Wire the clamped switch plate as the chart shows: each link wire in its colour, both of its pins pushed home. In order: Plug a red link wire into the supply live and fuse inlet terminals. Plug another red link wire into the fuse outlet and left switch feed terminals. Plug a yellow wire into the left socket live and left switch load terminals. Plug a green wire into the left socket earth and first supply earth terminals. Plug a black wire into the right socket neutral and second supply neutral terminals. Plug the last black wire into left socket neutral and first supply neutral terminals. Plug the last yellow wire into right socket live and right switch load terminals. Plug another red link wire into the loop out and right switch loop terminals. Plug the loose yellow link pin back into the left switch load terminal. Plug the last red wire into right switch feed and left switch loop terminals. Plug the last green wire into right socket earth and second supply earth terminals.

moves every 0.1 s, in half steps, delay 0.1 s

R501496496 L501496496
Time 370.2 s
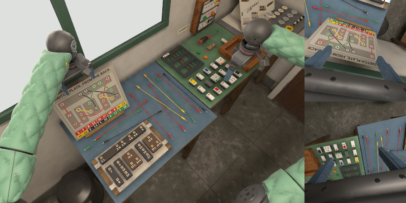C559 R590674394500600500427500432110e698642331 L429674372500600500427500432110e418640247

R501496498
R501494504506502502500
R503492518511506504500e497492497
R506486532519510506500e498484487 L499498496
R510478546527514509500e501480479
R515468556536516512500e506482470
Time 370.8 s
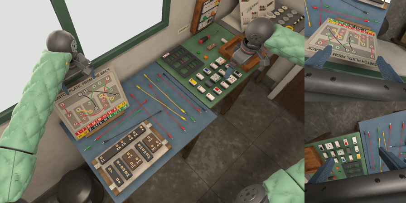C559 R591673399497600509424504436110e699640327 L429674372500600500427500432110e418639247

R523458569544518515500e508480463
R535444579549520516500e511478453
R547430585554518516500e513478448
R560414585559518518500e516480438
R571398583564516517500e518482432
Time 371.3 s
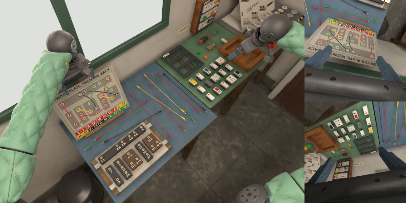C559 R599660419489587548413516453110e704635312 L429674372500600500427500432110e418640247

R583386574566512516500e520486427
R592380560565510513500e521490425
R601376544564506511500e522494421
R607372527565504507500e523500419
R605380508559500505500e522504421
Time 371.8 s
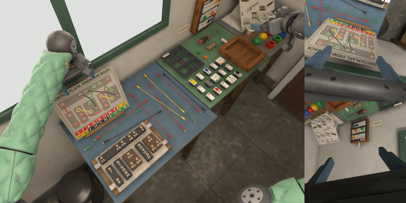C559 R622632435486546588407525472110e710633290 L429674372500600500427500432110e418640247

R599392493554498501500e520508427
R597402482549496499500e519512430
R587418474541496497500e516514438
R578432469535494495500e514516446
R566448467529494495500e513516456
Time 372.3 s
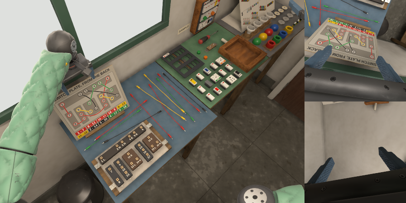C559 R646607433483505598408535483110e715636269 L429673372500600500427500432110e418640247

R554460470523496495500e513518466
R543470472518496496500e511516478
R528480480511496497500e508514490
R515488486507498498500e506510502
R504492493e503504511
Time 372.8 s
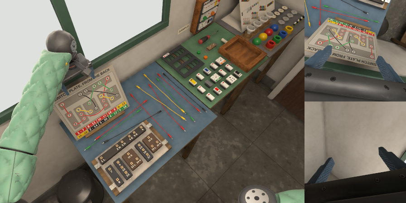C559 R658600427479490597410541485110e717639260 L429674372500600500427500432110e418640248

Re503502516
hold
hold
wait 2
R500494494
R501492492
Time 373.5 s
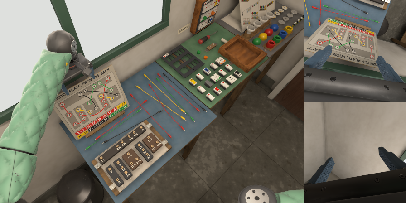C559 R658600427479489597410541485110e717639260 L429674372500600500427500432110e418640248

hold
hold
hold
hold
R495496496
R483494494504496495500
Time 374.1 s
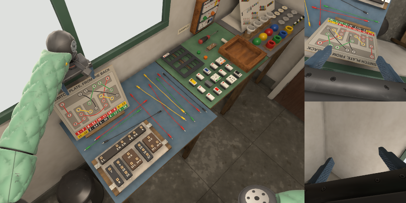C559 R658599426479489597410541485110e717638260 L429674372500600500427500432110e418640248

R465492491507492485500
R441490487513486475500
R415488482520480466500
R392490475527474458500
R379494466531470451500
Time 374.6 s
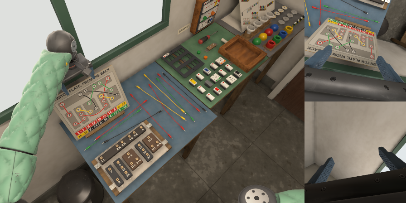C559 R644598424466484593422560481110e717638264 L428674372500600500427500432110e418640247

R360498453538466443500
R344502437546460437500
R337512418554456438500e501508555
R336524403561452436500e500508557
R338536385568448436500e497506558
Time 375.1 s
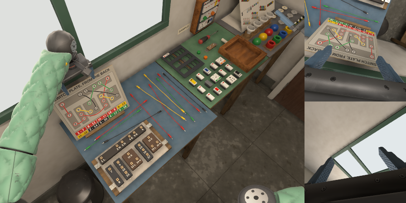C559 R606600410429480568469595494110e717639273 L428674372500600500427500432110e418640248

R346552368573444438500e496506562
R359564354578440444500e496508562
R375576344583436447500e496508564
R397584341583434454500e494506563
R421594339583432458500e494508563
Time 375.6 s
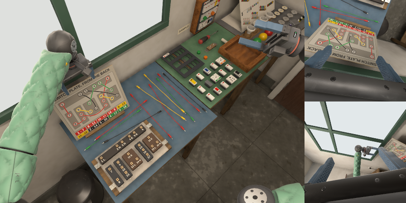C559 R570616376401497515506584554110e716641285 L429674372500600500427500432110e418640247

R446598345581430466500e492510561
R468598355575430472500e491510558
R487596367569430477500e490508556
R502592380563430481500e491506554
R515584398557434487500e487506551
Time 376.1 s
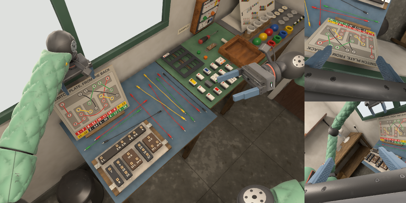C559 R559641340411531465476533591110e715643295 L429674372500600500427500432110e418640247

R522574415548440489500e489506545
R525564430539446490500e492506542
R527552446532454494500e490504537
R525542458525462496500e492502531
R519528468518472496500e492500525
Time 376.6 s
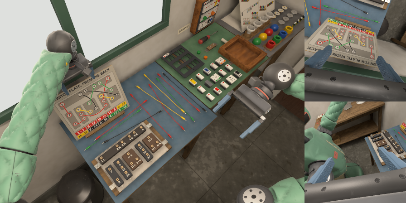C559 R565659322436554444436504577110e715646302 L429674372500600500427500432110e418640247

R513516481511482497500e492500523
R506506489
R502500494503498499500
hold
R499496497500500500500
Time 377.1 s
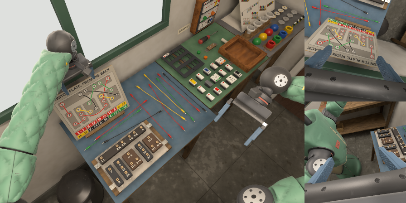C559 R567662319444559442428500570110e714646303 L429674372500600500427500432110e418640247

hold
hold
R503498497
R505500497
R506502500499498502500
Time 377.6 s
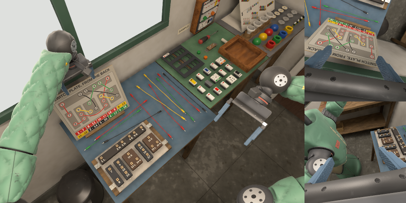C559 R567662319444559442428500570110e715646303 L429674372500600500427500432110e418640247

R508502503501498504500e502524526
R509504505501496504500e504532531
R510506508501496504500e506536534
R512508508498496506500e506538534
R512508508498496506500e506544538
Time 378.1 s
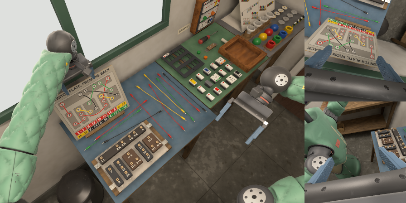C559 R570664321443557440426498568110e717654308 L429674372500600500427500432110e418640247

R512512508500494506500e505550542
R511514510500492506500e505556548
R511516512500492506500e503558549
R509518511499492508500e499564552
R507522511499490508500e496568558
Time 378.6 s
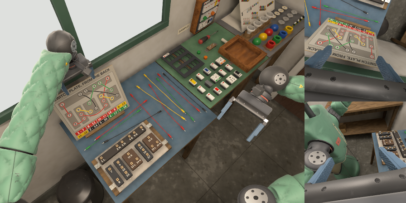C559 R573668325443552436423494563110e719669317 L429674372500600500427500432110e418640247

R503522509500488506500e491570565
R499524508502488507500e484572568
R493526508502486507500e480572571
R489528507502484507500e473568573
R485528506503484505500e465570579
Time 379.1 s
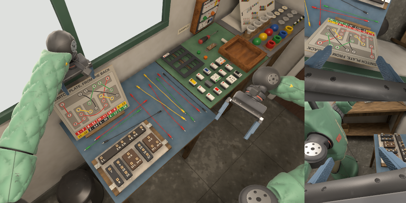C559 R572675328447549430417488555110e716686332 L429674372500600500427500432110e418640247

R480528502504484506500e460564577
R475528500504482506500e454562580
R472528497505480504500e445556583
R468526496508480503500e439546581
R463526492509480503500e433538581
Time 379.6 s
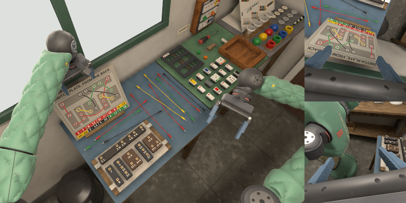C559 R567683329457549424410483540110e704701351 L428674372500600500427500432110e418639247

R460526489510478501500
R458522486511478499500
R457522484511478499500e421516573 Le506508515
R454520480513478500500e418506568
R451520475515476499500e411498570 L501496496
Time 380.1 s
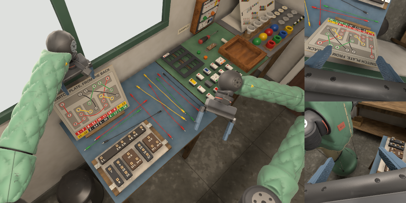C559 R556690327471555422404480521110e686706370 L428674372500600500427500432110e418639247

R449520475516478497500e409490565
R455518477516480497500e412488555
R458514475518480496500e411482553
R460514474518482496500e416472544
R460514474518482496500e422468539
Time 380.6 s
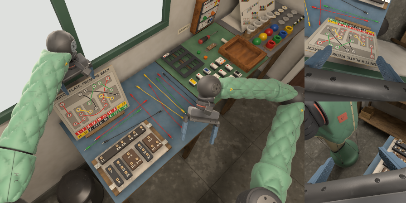C559 R544695321488567427402481499110e664701384 L428674372500600500427500432110e418639247

R462514475518482496500e421468535
R464512475518484496500e423464529
R468510477518486496500e427460522
R471510480518486496500e437460519
R475510481516488495500e439460513
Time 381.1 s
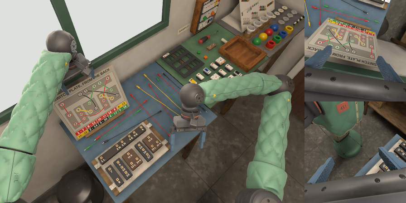C559 R535699316501578438402487482110e645691391 L428674372500600500427500432110e418639247

R477510482516488495500e443464513
R478508482516490495500e446464509
R480506485514490496500e451468507
R483504488514492496500e459466503
R487506489512494496500e463474503
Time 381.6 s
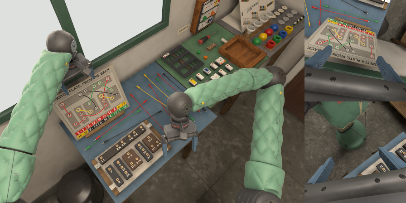C559 R529702312511585449404495471110e633680392 L428674372500600500427500432110e418639247

R489504490511494497500e468478502
R491502491509496499500e474486502
R492500493507496498500e478486501
R496500494
R497498495503498499500
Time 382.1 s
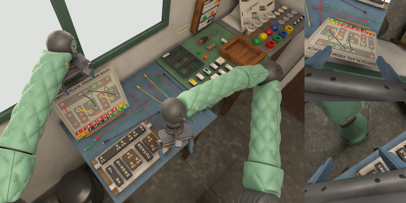C559 R526704311515589457406500467110e627674392 L429674372500600500427500432110e418639247

hold
R499498497
hold
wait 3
R501494496 L499494496
R501484496e499494502 L499486496e503500516
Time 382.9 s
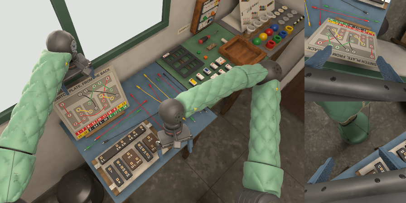C559 R526704311515589457406500466110e627674392 L428674372500600500427500432110e418639247

R499470496e499478502 L501470496e503486516
R499456497e497466501 L501454496e504472518
R499448496e497464503 L501446496e506468519
R499446496e497464503 L499446496e506466519
R499450497e497464503 L499452497e504468518
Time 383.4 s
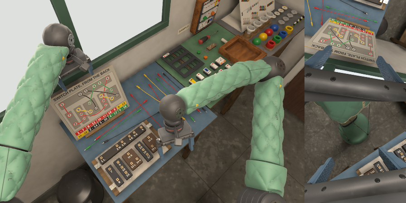C559 R526694310515589457406500466110e626664392 L429664372500600500427500432110e419630247

R501456498e499466504 L499458497e503470518
R501454498e499462502 L501454498e503466518
R499450496e497460501 L501448496e505462516
R499454496e497462503 L502452494e503466516
R499452496e497462503 L500452494e503466516
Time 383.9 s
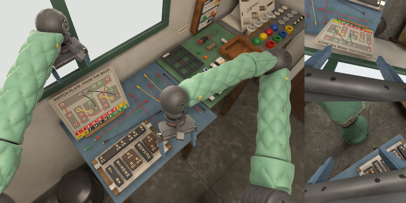C559 R526683311515589457406500466110e626653392 L428652372500600500427500432110e419618247

R501454498e499464504 L499454496e503468518
R501454498e499464504 L499454497e504466518
R501460496e499466504 L501460498e503468518
R499470496e497470503 L501470496e501476517
hold
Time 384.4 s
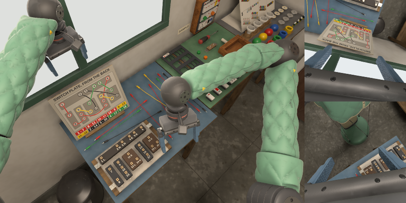C559 R526672311515589457406500466110e627642392 L429642372500600500427500432110e418607247

hold
R499496497 L499496497
hold
hold
hold
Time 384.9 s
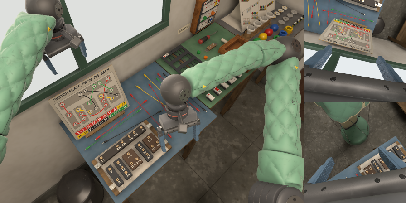C559 R526671311515589457406500466110e627642392 L428641372500600500427500432110e418607247

B496494499
B489483498
B481471498
B474461497
B470456496
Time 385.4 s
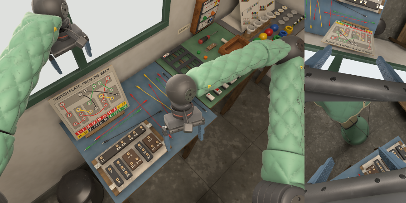C559 R535671312516589457406501467110e641642394 L438642374500600500427500432110e431606250

B467452495
B468453495
B471457495
B478466497
B484476497
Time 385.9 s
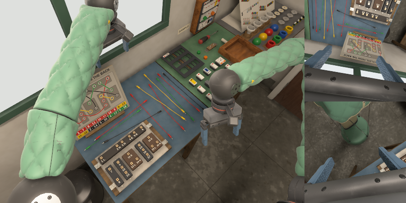C559 R566671318514589457405500468110e668641397 L470641381499600500426499433110e457607256

hold
hold
hold
hold
hold
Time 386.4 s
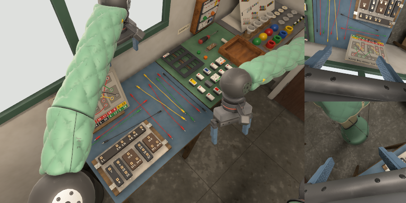C559 R569671318515589457405501468110e672641397 L473642382500600500426500433110e461607257

hold
hold
hold
hold
hold
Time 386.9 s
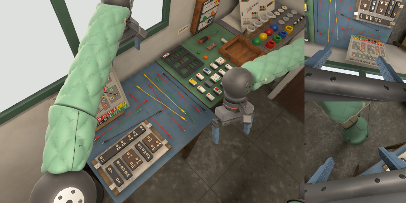C559 R571671318514589457405500469110e673641397 L475641382500600500425500433110e461607257

hold
R493508510498504499460 L514508488500488500460
R480520523498510499460 L525522480499476498460
R465534539496516499460 L532538470499464498460
R456542549494520498460e501532509 L538550466497456497460
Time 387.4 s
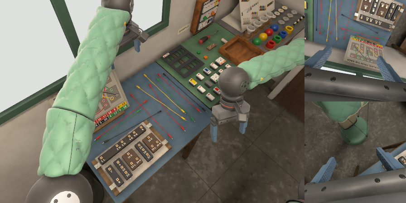C559 R568674322513589455404500473078e673645398 L477644380501600499433500426093e459607255

R448552559492524500467 L549560456497444495460
R442556566492528500500 L556566452498440493460e487502481
R438564573492532500500 L564574447498434493470e486498477
R434568578494534500500 L569578444498430493500e488498478
R431568583496536501500 L574582443500430494500e487500479
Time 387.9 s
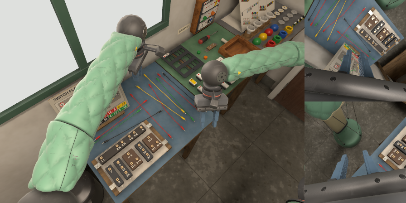C559 R553689339502585447400500496037e673654400 L491662369506600499479500402017e455605246

R427570587498538501500 L574586441500430492500e491498481
R426570584502540501500 L574586441500432492500e496494484
R426572586504540499500 L577590440502430492500e501492490
R425572588509540499500 L577588440504430493500e508486494
R425572588514538496500 L576586442504430493500e518478501
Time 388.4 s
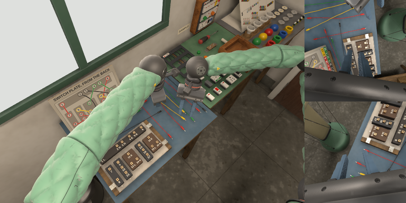C559 R535708362485584448404501530037e668661402 L511686355510599505540501408017e455600238

R425574588519538493500 L578588442504430493500e530470511
R424572590521536492500 L578588442504430493500e545460522
R427568588522532490500 L575586446506430494500e565450533
R429564583523530486500 L573582447506432495500e588440546
R432560578524526484500 L570576450505434497500
